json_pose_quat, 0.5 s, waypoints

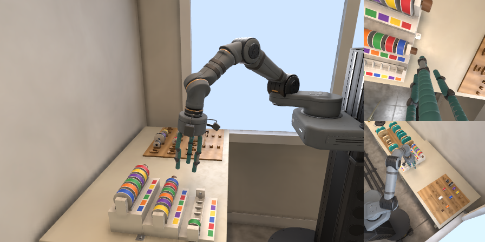R 583 264 100, 14 0 -99, 86 -50 12, 55. Base. Camera 434 1081 556, 18 -93 -32, -98 -19 -3
{"arm": {"position": [0.583, 0.264, 0.100], "rotation": [0.034, 0.864, 0.499, 0.060], "gripper": 0.055}, "base": [0.000, 0.000, 0.000]}

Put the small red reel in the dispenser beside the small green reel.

{"arm": {"position": [0.638, 0.077, 0.096], "rotation": [0.035, 0.864, 0.498, 0.057]}}
